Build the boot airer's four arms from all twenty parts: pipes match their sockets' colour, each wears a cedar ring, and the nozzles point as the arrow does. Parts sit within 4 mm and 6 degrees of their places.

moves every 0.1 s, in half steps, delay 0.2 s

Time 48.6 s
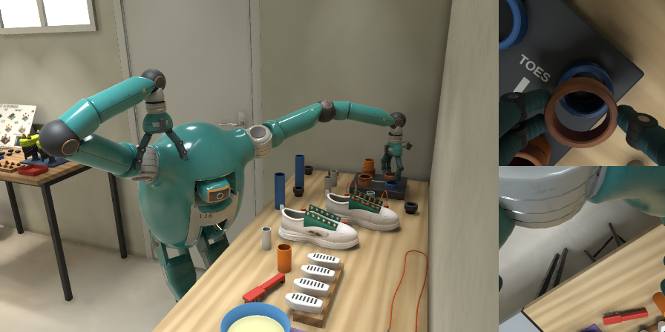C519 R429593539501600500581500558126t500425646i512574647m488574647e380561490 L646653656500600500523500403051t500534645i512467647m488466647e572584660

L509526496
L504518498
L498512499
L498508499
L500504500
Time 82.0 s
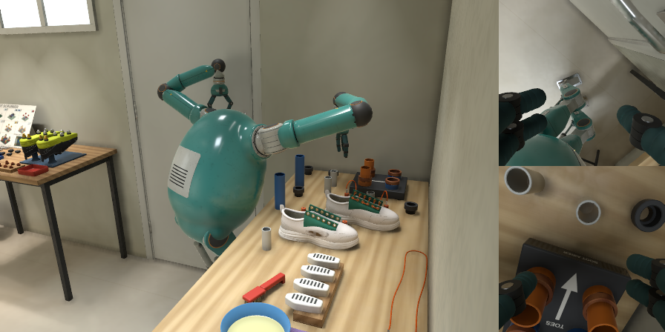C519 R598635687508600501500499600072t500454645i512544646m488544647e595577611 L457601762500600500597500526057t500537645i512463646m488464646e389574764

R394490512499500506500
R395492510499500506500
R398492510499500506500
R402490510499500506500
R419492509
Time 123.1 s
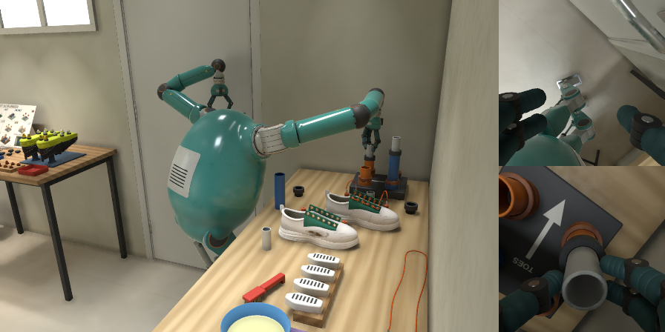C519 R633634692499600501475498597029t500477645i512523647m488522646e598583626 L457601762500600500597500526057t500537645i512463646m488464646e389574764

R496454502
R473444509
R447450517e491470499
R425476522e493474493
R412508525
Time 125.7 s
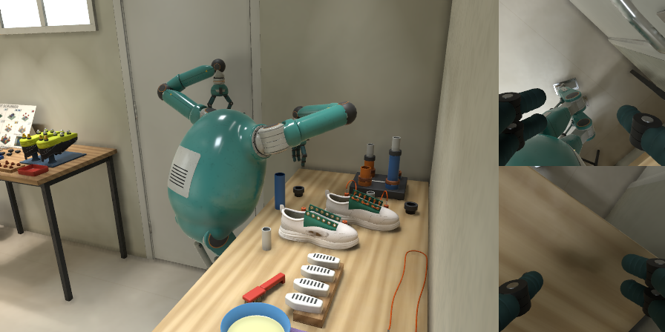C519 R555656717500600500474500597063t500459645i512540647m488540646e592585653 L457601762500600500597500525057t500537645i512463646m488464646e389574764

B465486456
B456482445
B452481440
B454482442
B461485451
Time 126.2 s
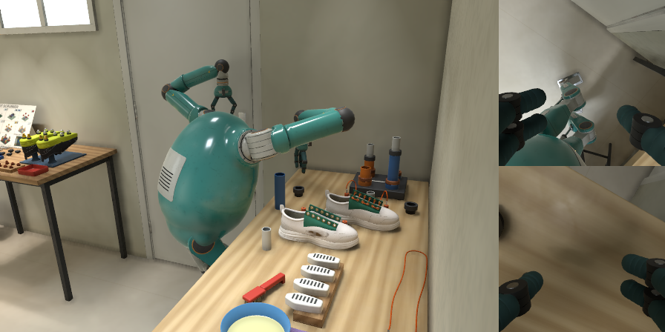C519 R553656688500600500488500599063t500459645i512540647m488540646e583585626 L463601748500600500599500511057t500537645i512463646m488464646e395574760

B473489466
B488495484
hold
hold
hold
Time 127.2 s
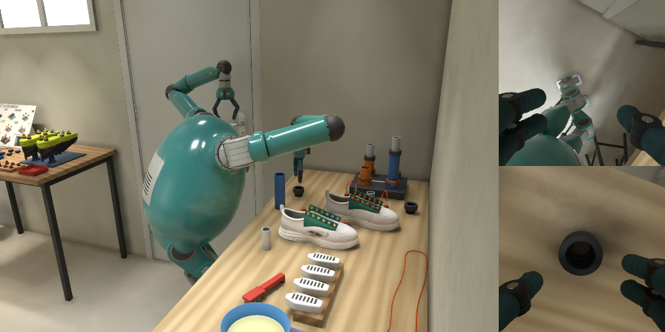C519 R548656664501600500502500600063t500459645i512540647m488540646e567585592 L466601734500600500600500498057t500537645i512463646m488464646e402574754

R496508499500500485500
R496514499499500481500
R498516499500500479500
R498512499500500479500
R498508499500500485500
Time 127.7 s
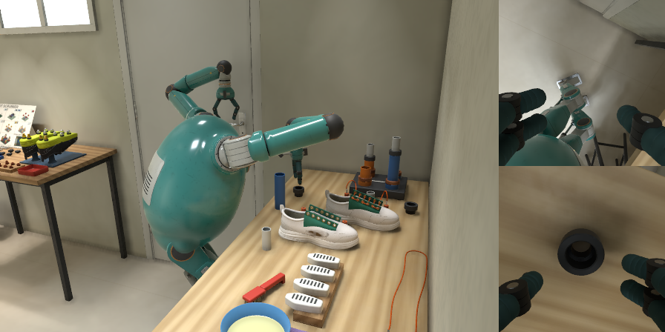C519 R548658663511599500502500600063t500459645i512540647m488540646e566584594 L466601734500600500600500498057t500537645i512463646m488464646e402574754

R500506500500500492500
R500502500
hold
hold
R498522499t500502500i500499500m500499500
R498546501t500506500i500495500m500495500
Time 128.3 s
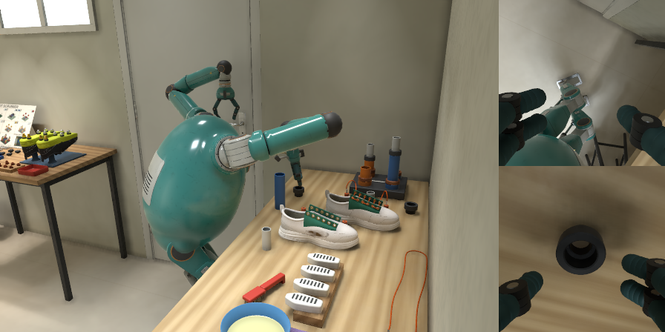C519 R548660663521598500501500600063t500459645i512540647m488540646e566583598 L466601734500600500600500498057t500537645i512463646m488464646e402574754

R500552500t500502500i500498500m500498500
R502544501t500507499i500494499m500494499
R498526499t500499500i500499500m500500501
R498508499m500501500
R500500500
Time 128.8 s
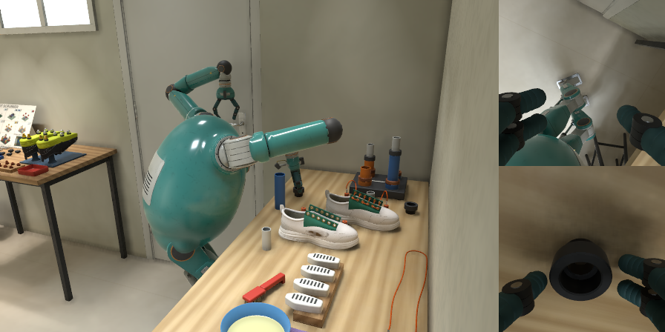C519 R547670664521598500501500600056t500463645i512537647m488537646e567590599 L466601734500600500600500498057t500537645i512463646m488464646e402574754

Ri500501500m500501500
Rt500504500i500496500m500496500 L503500497
Rt500505500i500495500m500495500 L513504477e513488504
Rm500495500 L525510455498500499500e535484514
Rt500505500i500495500m500495500 L539514434
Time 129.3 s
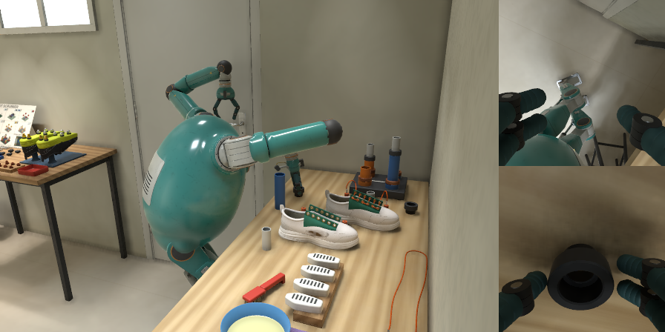C519 R547671664521598500501500600054t500464645i512535647m488536647e567590600 L467601733500600500600500498057t500537645i512463646m488464646e402574754

Rt500505500i500495500m500495500 L550516421498500499500
Rt500505500i500495500m500495500 L553518417496500501500e670526569
Rt500499500i500499500m500495500 L551518417494500500500e684528546
Rt500503499i500497499m500498499 L552516413e683512514
Rt500509498i500493499m500495499 L553518407496500499500
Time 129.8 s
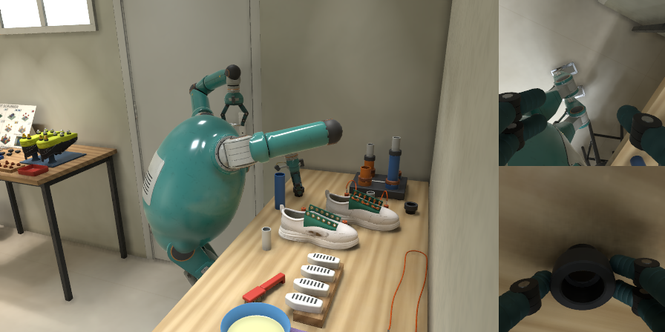C519 R547671664521598500501500600044t500469646i512530647m488530647e567590600 L479606713500600498600500498057t500537645i512463646m488464646e430575767

R504484499t500515497i500490498m500492498e499486496 L554518405496500499500
R513464499t500515497i500490498m500491498e496470493 L555520408496500501500
R537452502i500489498m500490498 L555522408494500500500
R565452504i500488497 L553526407
R582454505 L553528409496500499500
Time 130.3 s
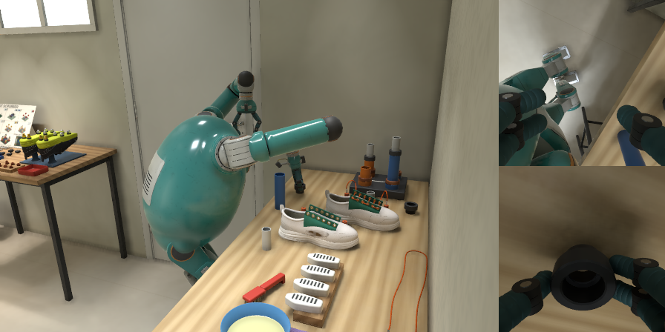C519 R549666664521598500501500600041t500471645i512529647m488529646e566587599 L493611688499600496600501498057t500538645i512463646m488464646e476576762

R588454506 L555530410496500499500
R588454506 L554532411494500498500
R588454504 L552534411494500498500
R588454504e497486495 L552534411
R588456504e496488505 L554534411496500499500
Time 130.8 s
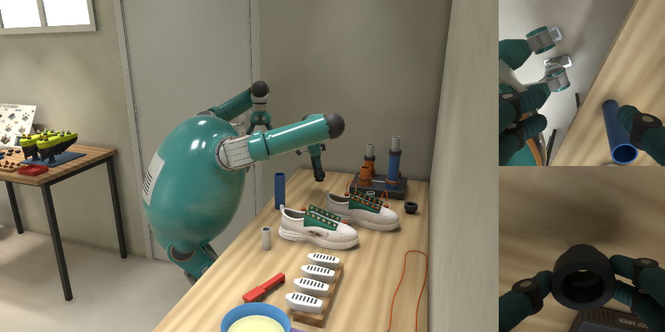C519 R573653665521598500501500600041t500470645i512529647m488529646e566583592 L508619662499600493600500498057t500538645i512463646m488464646e504577742

R588454506e497492512 L554534413494500500500
R588454506e495490517 L551532415
R590460507 L543528429496500499500
R591462507 L534520445
R592472505 L521514469
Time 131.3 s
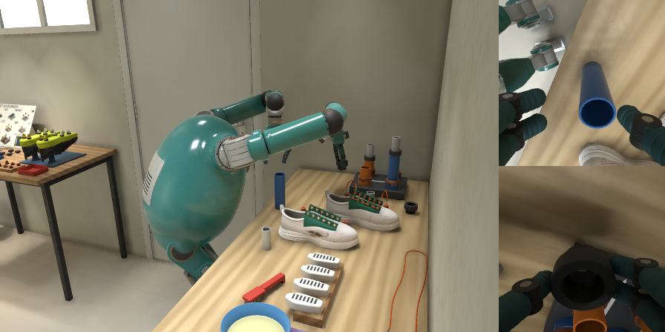C519 R597640666521598500502500600041t500470645i512529647m488529646e566580593 L522629638499600491600501498057t500538645i512463646m488464646e518581720

R592480505
R576492505
R555500505
R530502502
hold
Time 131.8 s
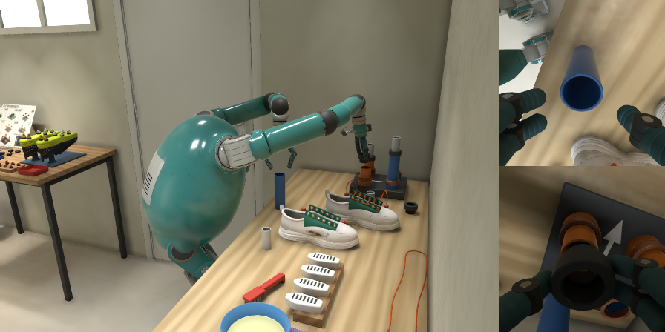C519 R619635667520598499502500600041t500470645i512529647m488529646e564583606 L525631632500600490600500498057t500538645i512463646m488464646e521583713

R502500499
hold
Lt500498500i500502500m500502500
R496506499502500501500 L499514502
R491516493501500502500 L498534501t500499500i500501500m500501500
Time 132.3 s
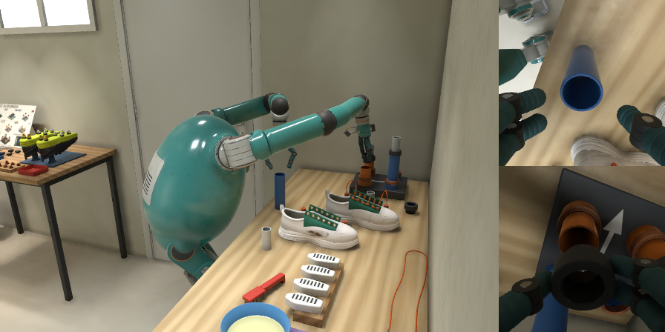C519 R623635667521598499502500600041t500470645i512529647m488529646e563584610 L525631632500599490600500498057t500538645i512463646m488464646e521583713

R493522494 L498546501t500497500i500502500m500502500
R499522498 L498550499t500499500i500501500m500501500
R498524499 L498552499t500496500i500503500m500503500
R500524500 L498554499t500500501i500501500m500501500
R500522500e502504501 L500550500t500501500
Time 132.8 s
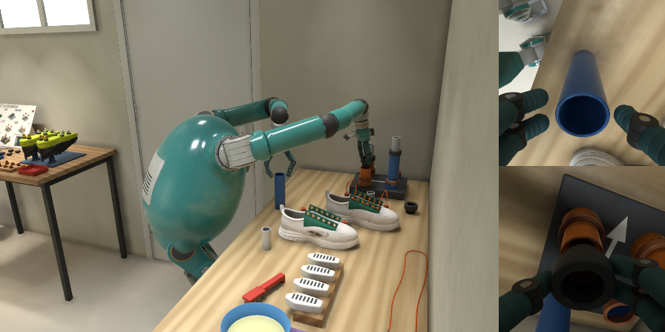C519 R621640666520598500502500600041t500470645i512529647m488529646e564586607 L525642633500600490600500498053t500535645i512465646m488466647e522588713

R500522500 L500542500
R500516500 L498528499t500501500
hold
L500502500
hold
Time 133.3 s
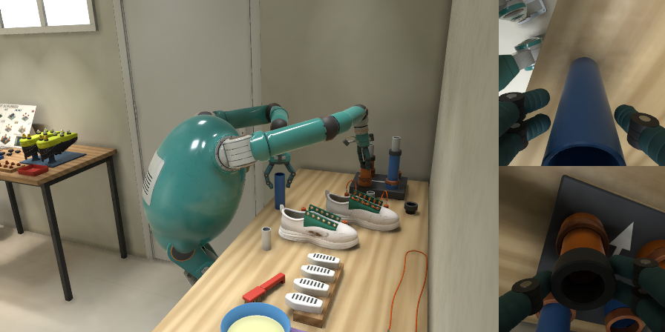C519 R621645666520598500502500600041t500470645i512529647m488529646e565588606 L525653633500600490600500498052t500535646i512466646m488467647e523595714

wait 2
Rt500509498i500493499m500493499 L500498500498498499500t500495500i500505500m500505500
Rt500502500i500498500m500498500
Rt500499500i500501500m500501500 L500500500t500495500m500505500
Rt500497500i500502500m500502500 Lt500494500i500505500m500505500
Rt500497500i500504500m500504500 Lt500494500i500505500m500505500
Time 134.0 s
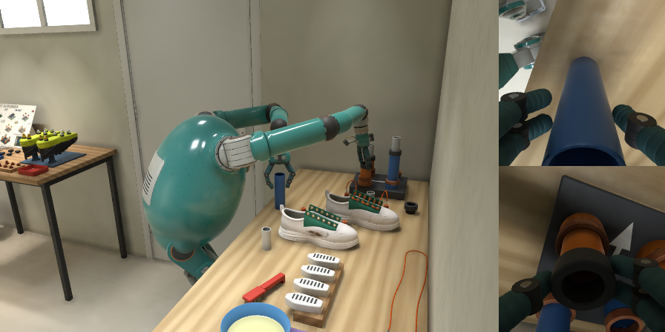C519 R621645666520598500502500600042t500470646i512530647m488529647e565588606 L525652633500599489600500499046t500532646i512469647m488469647e523595714

R500496500t500495500i500505500m500505500 Lt500494500i500505500m500505500
R499474498t500491500i500509500m500509500 Lt500500499i500505500m500500499
R497448495 L499498502t500494498i500503499m500504499
R484432475501500504500 L498480508502502501500t500489496i500506498m500507498
R471430450500500508500 L495462517t500486496i500507498m500509498
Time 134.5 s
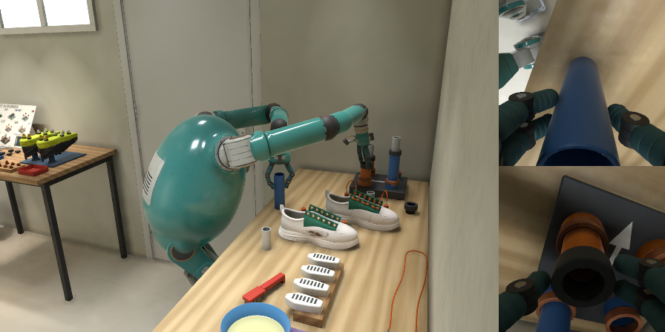C519 R621643666520598500502500600054t500464646i512535647m488535647e564587606 L525653633500599489600500499038t500529646i512474647m488473647e523595714

R458450428499500510500e507460410 L486458542504500501500t500489497i500506498m500507498
R449476415501500513500e507472394 L477460568i500507498m500508498
R445492408500500515500e503486388 L472464584506500500500t500489497i500508498m500509498
R445496408500500515500 L473470588508500500500t500487497i500509498m500510498
R445498408500500515500 L471474587506500500500i500510498m500511498
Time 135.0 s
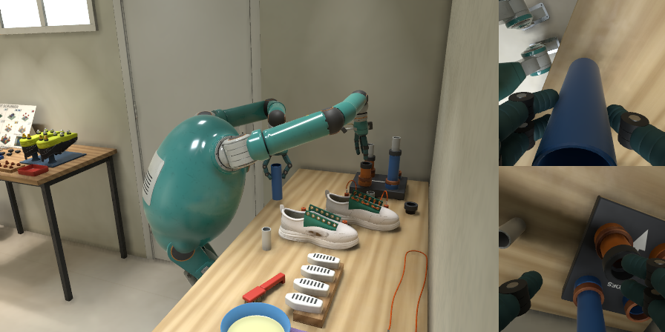C519 R612629651513599500502499600064t500459646i512540647m488540647e565578587 L522644642500600491600500498037t500527645i512474646m488473646e519590722

R448502412498500514500 L469480589506500500500
R459500430499500510500 L472482585508500500500t500487496m500511497
R470500450500500508500 L473486580508500502500
R484500475 L480492563506500502500
R496500493 L486500544
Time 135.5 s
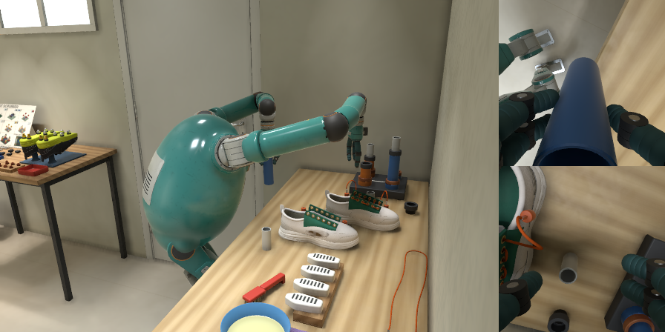C519 R598628628502600501501499600064t500459646i512540647m488540647e562577561 L514637666500600497600499498036t500527645i512474646m488473647e506585742

L494502521
L498500506502500501500
L501500498
hold
hold
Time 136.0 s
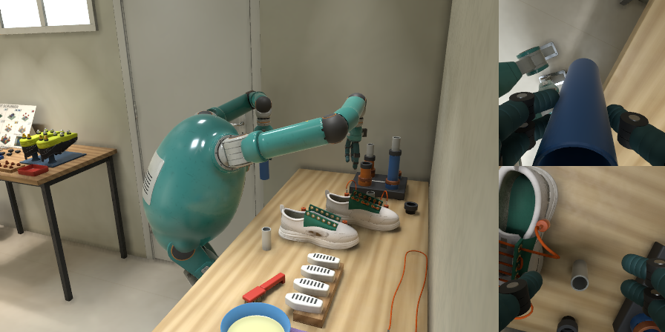C519 R596628624500600501502499600064t500459646i512540647m488540647e561577558 L510636677500600500600500498036t500527645i512474647m488473646e498585750

B501501496
B501502489
R500500500 B501503481
B501504474
B502505466
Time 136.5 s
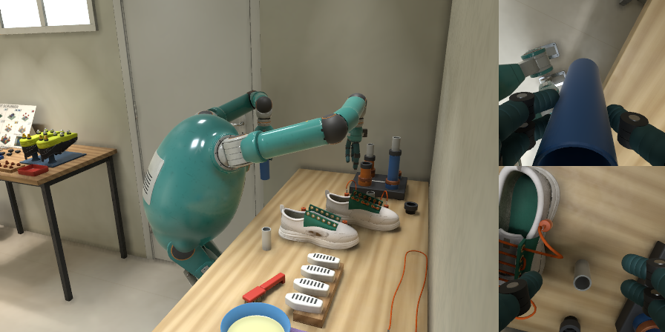C519 R596628623500600501503499600064t500459646i512540647m488540647e560577557 L511636676500600500600500497036t500527645i512474647m488473646e500585750

B503505459
B504506452
B504508446
B504509441
B504509436
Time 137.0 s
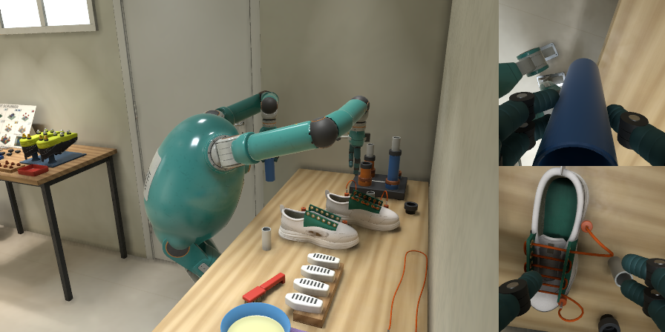C519 R594628605500600501517499599064t500459646i512540647m488540647e549577545 L517636670500600500599500483036t500527645i512474647m488473646e517585744

B504509431
B505510427
B506511424
B506511421
B505511419
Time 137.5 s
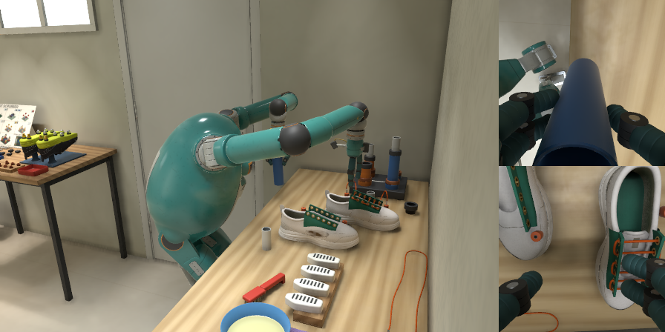C519 R584628575501600501541499591064t500459646i512540647m488540647e525577528 L526636656500600500591500459036t500527645i512474647m488473646e544585729

B505511418
B506511418
B506511419
L503500501 B506511420
B505511422
